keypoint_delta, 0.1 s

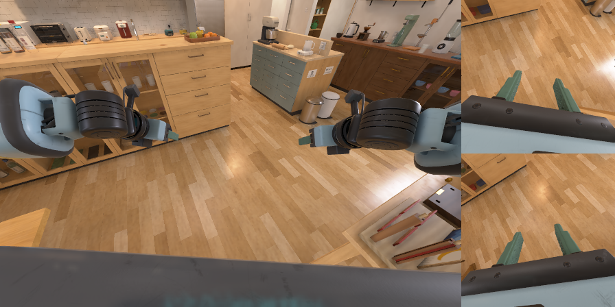R 252 308 359, -6 74 67, 100 0 9, 60. L -208 308 384, 12 74 66, 98 0 -18, 60. Base. Head 3 45. Camera 670, 0 71 70, 100 0 0

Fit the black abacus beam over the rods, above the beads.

R500500500 L500500500 B563520459 E500499
